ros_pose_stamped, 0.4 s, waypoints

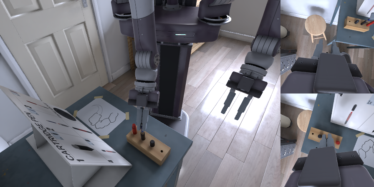R 503 1 116, 56 4 -83, 8 -100 0, 6. L 417 272 163, 58 -26 -77, -40 -92 0, 30. Base. Camera 831 119 584, -70 -25 -67, -29 96 -5
right_pose: {position: {x: 0.5027, y: 0.0012, z: 0.1161}, orientation: {x: -0.955, y: -0.036, z: -0.293, w: 0.011}}
right_gripper: {position: 0.0063}
left_pose: {position: {x: 0.4169, y: 0.2722, z: 0.1627}, orientation: {x: 0.922, y: -0.191, z: 0.329, w: 0.070}}
left_gripper: {position: 0.0301}
base: {forward: 0.0000, left: 0.0000, turn_left: 0.000}

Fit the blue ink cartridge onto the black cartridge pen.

right_pose: {position: {x: 0.5032, y: 0.0011, z: 0.1101}, orientation: {x: -0.955, y: -0.036, z: -0.293, w: 0.011}}
right_gripper: {position: 0.0263}
left_pose: {position: {x: 0.4177, y: 0.2724, z: 0.1620}, orientation: {x: 0.922, y: -0.191, z: 0.329, w: 0.070}}
base: {forward: 0.0003, left: 0.0000, turn_left: 0.000}
